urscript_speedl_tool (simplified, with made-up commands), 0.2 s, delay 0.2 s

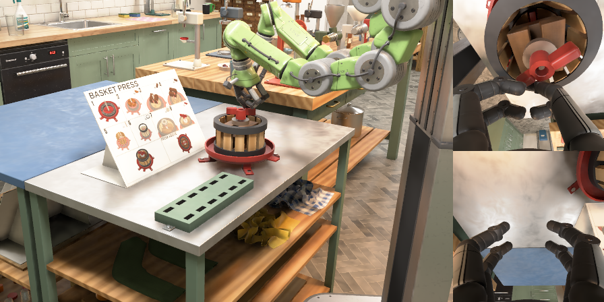R 102 415 1842, -23 96 15, -54 1 -84, 56, tips 18 -36 147, 18 36 146, -18 36 146, -18 -36 146. L 93 454 1592, 22 96 19, -68 1 73, 0, tips 0 3 148, 18 -12 109, -18 -11 108, -18 11 108. Base. Camera 630, 1 36 93, 100 -2 0

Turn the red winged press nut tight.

right: speedl(in_tool([0.000, 0.002, 0.000, 0.00, 0.00, 0.00]), a=5)
right: rq_move(142)
right: set_thumb([0.000, 0.000, 0.000])
right: set_index([0.000, 0.000, 0.000])
right: set_middle([0.000, 0.000, 0.000])
right: set_ring([0.000, 0.000, 0.000])
left: speedl(in_tool([0.129, 0.073, -0.038, 0.00, 0.00, 0.00]), a=5)
left: rq_move(255)
left: set_thumb([0.000, 0.000, 0.000])
left: set_index([0.000, 0.000, 0.000])
left: set_middle([0.000, 0.000, 0.000])
left: set_ring([0.000, 0.000, 0.000])
set_base([0.000, 0.000, 0.00])
